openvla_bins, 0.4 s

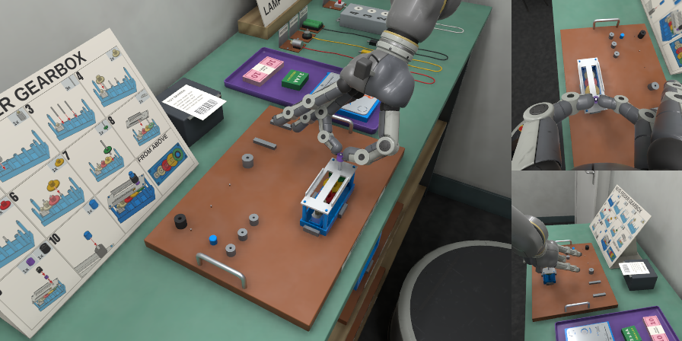R 140 -27 749, -42 87 26, -73 -49 48, 5, tips 0 -16 158, 30 116 164, 0 12 160, -30 110 168. Camera 624, -5 -71 -70

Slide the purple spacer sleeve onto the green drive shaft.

129 139 139 128 128 128 0 128 128 128 128 128 128 128 128 128 128 128 128
